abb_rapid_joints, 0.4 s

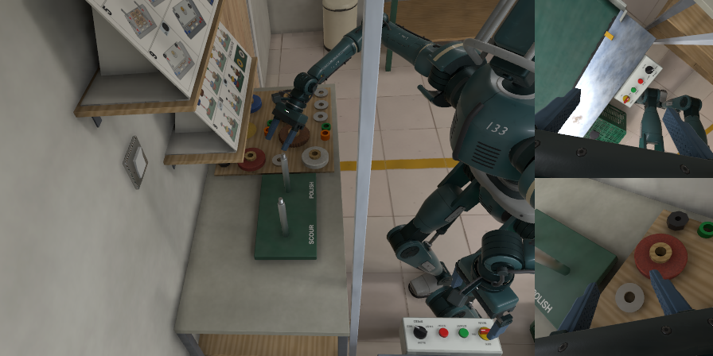R joints 99 81 -113 101 -86 31 -7, 530 -396 900, 64 28 -71, 40 -92 -1, 68. L joints -14 109 24 120 110 -89 36, 349 360 1012, 0 0 -100, 0 -100 0, 110. Torso joints 346. Base. Camera 781 654 1906, -13 -66 -74, -94 31 -12
T_ROB_R: MoveAbsJ [98.9,81.2,-113.3,100.8,-85.8,31.3,-7.3], vmax, fine, tool0;
T_ROB_R: g_MoveTo 67.7;
T_ROB_L: MoveAbsJ [-14.5,108.5,24.3,119.7,109.9,-88.7,35.8], vmax, fine, tool0;
T_ROB_L: g_MoveTo 110.0;
Set_torso [346.5];
Set_base [0.0,0.0,0.0];

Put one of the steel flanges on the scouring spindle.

T_ROB_R: MoveAbsJ [100.6,81.0,-115.4,101.9,-90.3,30.4,-1.4], vmax, fine, tool0;
Set_base [0.0,-0.1,0.0];
